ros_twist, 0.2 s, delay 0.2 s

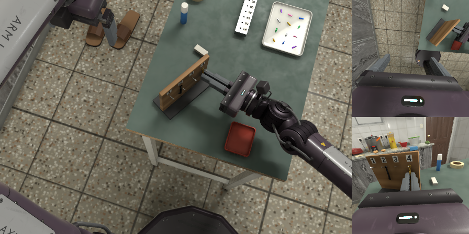R 557 170 80, 26 96 -6, 96 -26 -5, 4. L 457 412 349, 0 0 -100, 0 -100 0, 110. Camera 192 151 925, 26 7 -96, 31 -95 2

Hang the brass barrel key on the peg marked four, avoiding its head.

right_twist: {linear: {x: 0.000, y: 0.000, z: 0.000}, angular: {x: 0.00, y: 0.00, z: 0.00}}
right_gripper: {position: 0.020}
left_twist: {linear: {x: 0.000, y: 0.000, z: 0.000}, angular: {x: 0.00, y: 0.00, z: 0.00}}
left_gripper: {position: 0.110}
